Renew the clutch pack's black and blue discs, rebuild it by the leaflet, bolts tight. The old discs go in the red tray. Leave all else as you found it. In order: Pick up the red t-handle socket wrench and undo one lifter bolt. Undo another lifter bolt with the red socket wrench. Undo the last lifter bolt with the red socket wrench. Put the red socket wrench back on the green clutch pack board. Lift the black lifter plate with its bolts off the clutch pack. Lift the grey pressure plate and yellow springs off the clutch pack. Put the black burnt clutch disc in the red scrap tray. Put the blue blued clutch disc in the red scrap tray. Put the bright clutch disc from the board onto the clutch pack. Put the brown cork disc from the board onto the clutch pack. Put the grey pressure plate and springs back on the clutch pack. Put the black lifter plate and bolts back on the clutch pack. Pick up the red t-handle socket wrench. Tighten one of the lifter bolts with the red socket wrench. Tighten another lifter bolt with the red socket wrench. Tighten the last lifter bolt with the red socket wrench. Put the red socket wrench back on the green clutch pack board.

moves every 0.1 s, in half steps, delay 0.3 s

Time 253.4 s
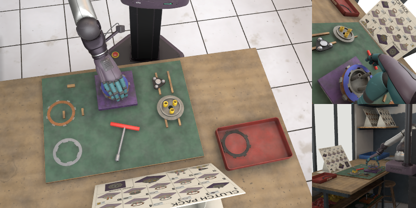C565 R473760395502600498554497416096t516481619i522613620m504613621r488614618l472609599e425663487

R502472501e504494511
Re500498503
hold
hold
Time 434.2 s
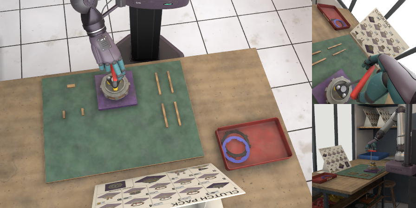C565 R474725390500600500554500416068t511505624i524588625m507589626r490540566l479539559e479624481

R499472502500462500500
R497448500500482500500t503508500i500493500m500492499
R496438499500514500500t495512500i500488500m503488500
R494444500500548500500t494512500i500488500
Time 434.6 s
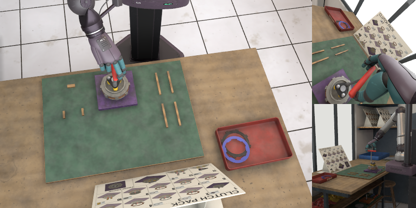C565 R474725390500600500563500422068t518505624i524588625m504588626r490540566l479539559e477625480

R496468502500582500500t496511500i500488500m501488500
R499486502500602500500t498509500i500495500m500495500
R500494503498602499500t499504500i500495500m500495500
R500498503497594500500t499503500i500497500m500497500
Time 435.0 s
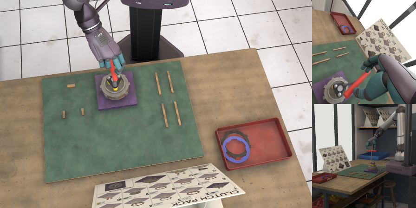C565 R473716390500600500559500419045t516516625i524576625m506577625r490540566l479539559e482623484

R499498502499584502500t500502499
R500498500499578502500t500502500e547496516
R500498500499572502500t500505499i500497499m500497499
R502496501497570500500t500501500i500500499m500499500
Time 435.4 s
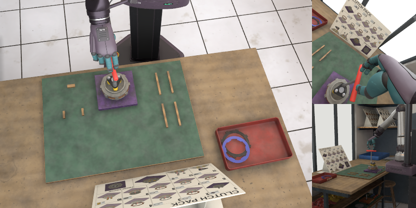C565 R473716390500600501513501401033t515522625i524570625m506571625r490540566l479539559e491621490

R502498501498570499500i500501500e531500497
R499498502500574500500
R498498499500580500500
R496496499499588502500
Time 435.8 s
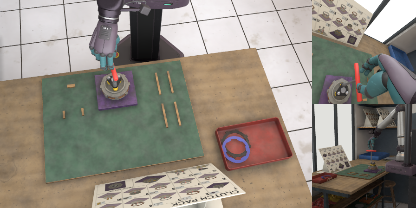C565 R474716390500600501472501404027t515526624i524568625m506568625r490540566l479539559e497620492

R496498499499600502500e534508450
R497498500500606503500t500503500i500496500m500497500
R497510500500590503500t500504500i500498500m500498500
R497522500500566503500t500503500i500496500m500497500
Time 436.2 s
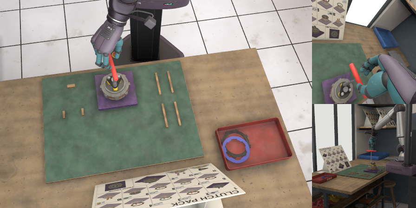C565 R474716390501600501435501424029t515525624i524570625m506569625r490540566l479539559e501621489

R496538502500538503500t500504499m500497499
R496544502t500503500i500496500m500495500
R496534502500506500500i500495500m500495500
Rt500502501i500495500
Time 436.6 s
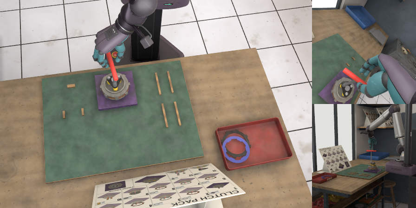C565 R473717390500600500406500466023t515528624i524567625m506567625r490540566l479539559e507623480

R497506503t500503500i500495500m500495500
Rt500504500i500495500m500495500
Rt500502500i500495500m500495500
Rt499500500i500494500m500501500
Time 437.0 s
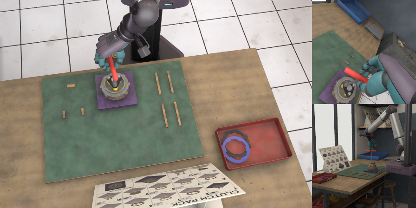C565 R473723390500600500404500473015t515531624i524562625m506561625r490540566l479539559e509624475

Rt500507498i499498499m500497498
Rt501514496i499496498m500495497r500500498l500501498
Rt502520493i498494496m500491496r500500497l501500497
Rt502518494i498492497l501500497
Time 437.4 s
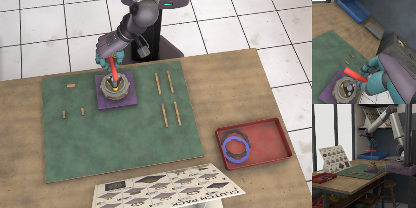C565 R473723390500600500404500473012t515530625i524557626m506559626r490540566l479539559e509624475

Ri498491497m499491496r500500497l501501498
Rr500500497l500500498
Rl500500498
Rr500500497l500500498
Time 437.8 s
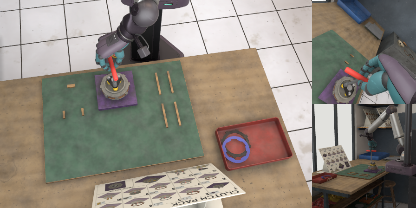C565 R473723390500600500404500473009t515534624i524558625m507558625r490540563l479539557e509624474

hold
Rr500501497l500501498
hold
hold
Rr499501499l500501499
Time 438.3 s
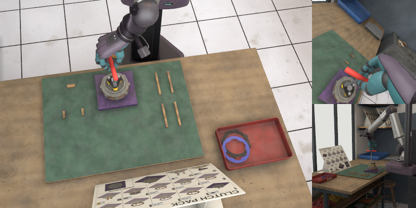C565 R473723390500600500404500473009t515534624i523557626m506558625r490540558l479540553e509624475

hold
R497496503
Rr500501499l500501499
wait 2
R497490503
R499482502
R499472502
R499466502
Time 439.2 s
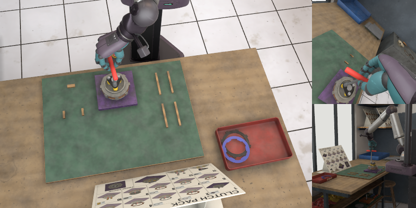C565 R473723390500600500404500473009t515533624i523557626m506558625r490542556l478542551e509624475

R499472502
R499482502
hold
hold
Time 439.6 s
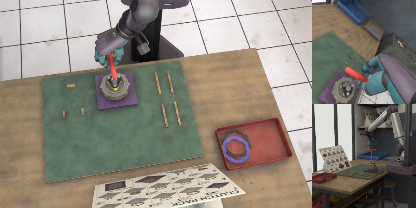C565 R473719390500600500404500473009t515534624i523557626m506558625r490542556l478542551e508623476

hold
R495498506500474500500
R493498512500446500500
R490498515500424500500
R490496518500414500500
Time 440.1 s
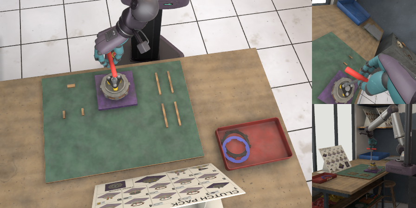C565 R473718390500600500404500473009t515534624i523557626m506558625r490542556l478542551e508623477

R491498516498414499500
R490498515498416499500
R490496515497424500500
R490496512497432500500
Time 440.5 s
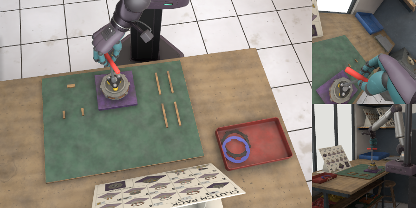C565 R472718391500600501419501442009t515534624i523557626m506558625r490542556l478542551e504621485

R490496512499438502500e479498519
R491496511499440502500e478498510
R491496511499438502500e476500506
R491496511497436500500e476500501
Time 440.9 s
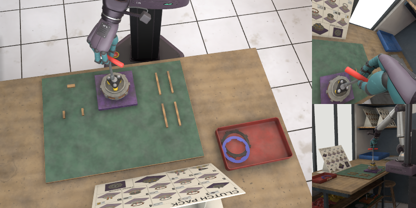C565 R471718394501600501452501412009t515534624i523557626m506558625r490542556l478542551e500620492

R491498511497432500500
R491498511498424499500
R492500509497432500500
R494506508496448499500
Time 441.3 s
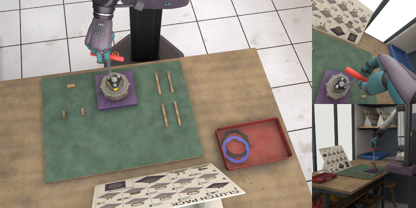C565 R469718395500600501484501401009t515534624i523557626m506558625r490542556l478542551e497620493

R498508506497470500500
hold
R500502503500494500500
hold
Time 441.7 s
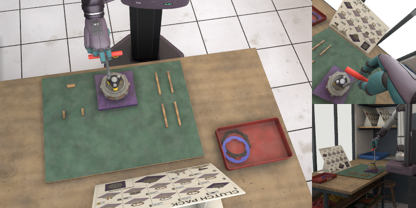C565 R468718397500600500520500402009t515534624i523557626m506558625r490542556l478542551e492621491

hold
hold
hold
Rm500492497r500501500
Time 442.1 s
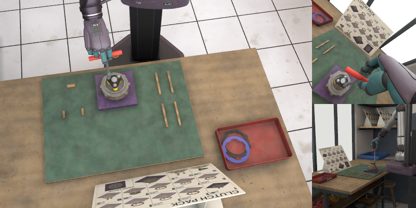C565 R468719397500600499527499404009t515534624i523557626m506558625r490542556l478542551e491621489

hold
R500500503
hold
hold
hold
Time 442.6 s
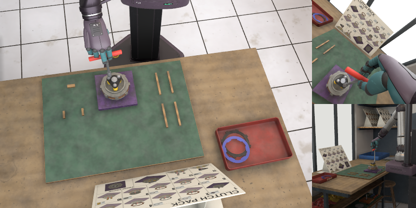C565 R468719397500600499527499404009t515534624i523557626m506558625r490543556l478542551e491621489

R499498502499502502500
R497498500496504502500
hold
hold
hold
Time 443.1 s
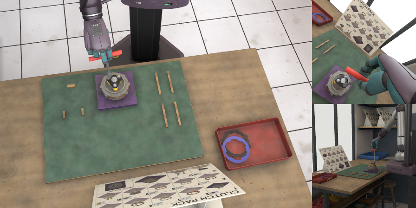C565 R468719397500600499526499404009t515534624i523557626m506558626r490543556l478542551e491621489

hold
R499498502
R499500502
hold
R499500502
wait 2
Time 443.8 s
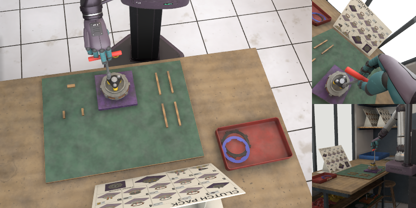C565 R468720397499600498525498403009t515534624i523557626m506558626r490543556l478542551e491621490

R499502502
R499504502
R499508502
R499508502
hold
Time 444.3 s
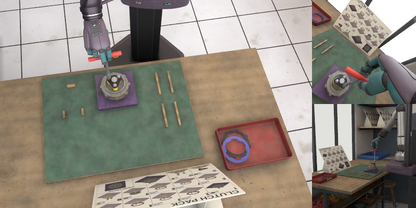C565 R467720397499600498525498403009t515534624i523557626m506558626r490543556l478542551e491621490

hold
hold
hold
R500502503
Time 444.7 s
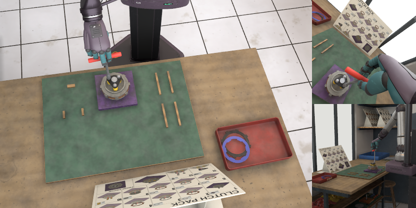C565 R467721396499600498525498403009t515534624i523557626m506558626r490543556l478542551e490621489

R500504503t502512496i499493497m499494497
R503504505503500500500t501504499i500498499m500498499
R505502507504502498500t500499500i500501500m500501500
R506500505504506498500t500497500i500503500m500504500
R503500503503514497500t500495500i500505500m500505500
R502500501501528498500t500483500i500518500m500517500r500499502l501498503
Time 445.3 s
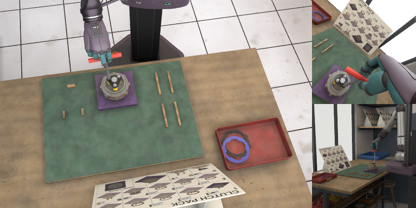C565 R468722397499600498525499403010t515533624i524558625m506558625r490543556l478542551e490621489

R500500500500542500500t500474500i500525500m500524500r500498506l501497504
R500500500500556500500t500480500i500523500m500522500r500499504l500499504
R500498500500564500500r500499503l500499502
R500498500500564500500r500500502l500500502
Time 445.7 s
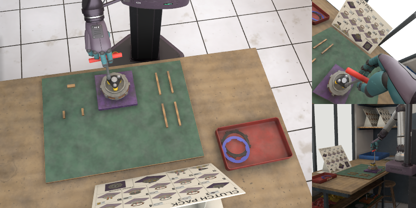C565 R468722397500600500518500402024t515526624i524565626m506565626r490542557l478542551e491621489

R501496498499562502500i500501500
R501496498499558502500r500500502l500500502e530500502
R500496497499558502500r500500502
R497496497498562499500r500500502l500500502
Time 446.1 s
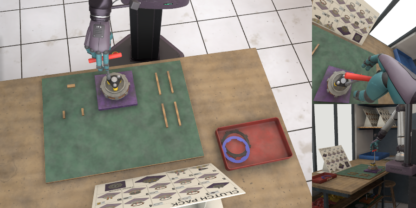C565 R468722397500600501486501401066t515506624i524587626m506587626r490541561l478540555e495620492

R497496497498564499500r500500502e528502485
R497496497499568502500r500500502
R497498497499578502500l501500501
R494498498500590503500
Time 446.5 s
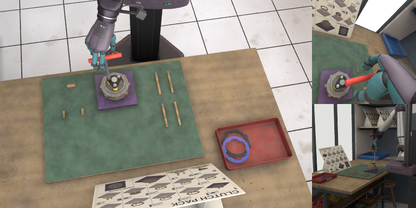C565 R468722397501600501455501411066t515506624i524588626m506587626r490541564l478540558e500620492

R494498498499600502500
R494498498499602502500l500499501
R496498499499604502500
R497498500500602500500
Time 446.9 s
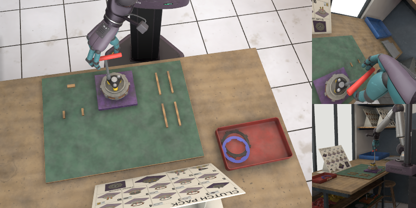C565 R468722396501600500422501437066t515506624i524588626m506587626r490541566l479540559e504621487

R497500503500602500500
R497500503501592498500
R497502503501564498500
hold
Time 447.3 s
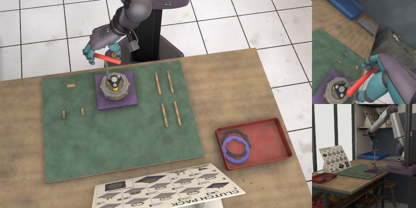C565 R467722396500600499400500490066t515506624i524588626m506587626r490541566l479539560e511624475

hold
hold
hold
R502492501500452500500t500498500i500502500m500502500
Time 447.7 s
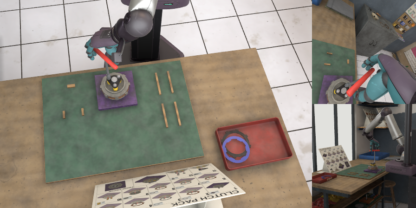C565 R467722396500600500405500531066t515506624i524588626m506587626r490541566l478539560e516628465

R502484501500406500500
R505476504500368500500
R506474505500358500500
R506478505499368502500
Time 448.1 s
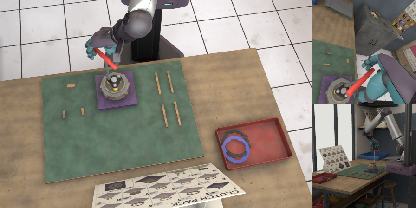C565 R467722396500600500404500527067t515506624i524588626m506588626r490541566l478539560e515628466

R505480504499386502500
R505484504497400500500
R502486504497412500500
R499490504497424500500
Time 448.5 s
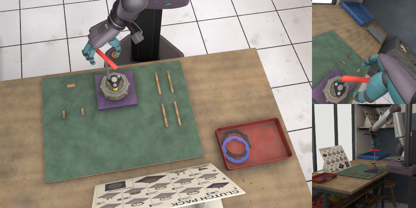C565 R468718396501600501410501455070t515504624i524589626m506589626r490541566l478539560e506621485

R497494503497434500500
R497496503499440502500
R497498503499440502500
R499498504499438502500
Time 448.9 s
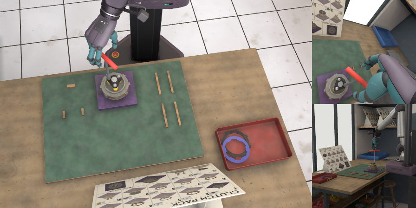C565 R468716397501600501445501416070t515504624i524589626m506589626r490541566l478539560e501620494

R499498504498434499500
R499498502498432499500
R499496502498430499500
R499496502497422500500
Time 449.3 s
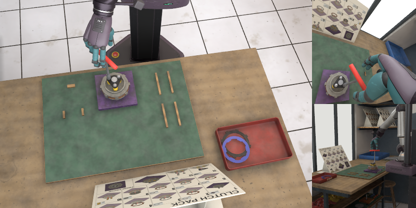C565 R468716397500600501476501403070t515504624i524589626m506589626r490541566l478539560e500620495

R499498504498398499500
R499498504498374499500
R495500503498358499500e441528396
R495502503498350499500
